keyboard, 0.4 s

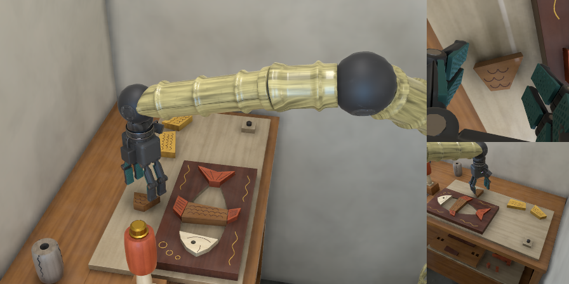R -164 831 980, 0 100 0, 70 0 -71, 75. Base. Camera 906, 0 58 81, 100 0 0

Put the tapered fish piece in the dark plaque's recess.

> f21 w1 e1
